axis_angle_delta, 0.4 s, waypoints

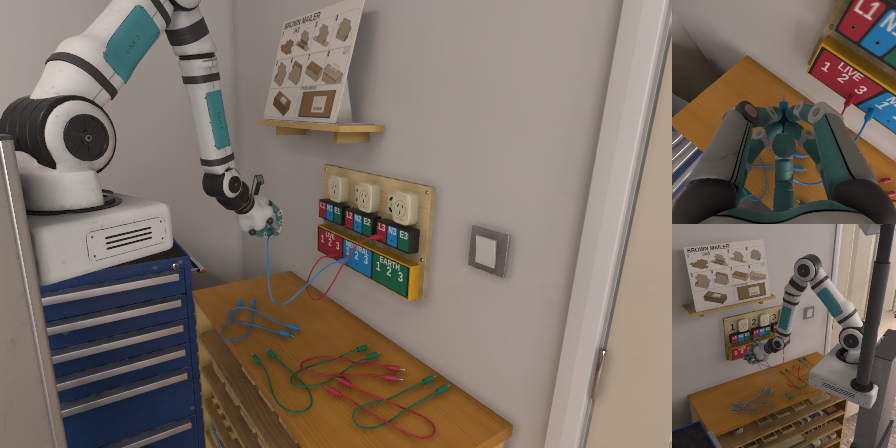R 603 71 263, 75 8 -65, -37 -77 -52, 16, tips 0 -18 147, 17 -6 147, 6 6 144, 12 -17 94, -9 -3 144. Camera -250 -697 593, 81 53 -26, 55 -84 2

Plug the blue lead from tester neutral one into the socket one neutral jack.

position: 2.7 -3.6 5.0; rotation: 0.12 -0.09 -0.99 24.1; gripper: 0.0; index: 0.0 0.0 0.0; middle: -0.6 -0.5 -0.5; ring: 0.0 0.0 0.0; little: 0.7 0.5 -0.5
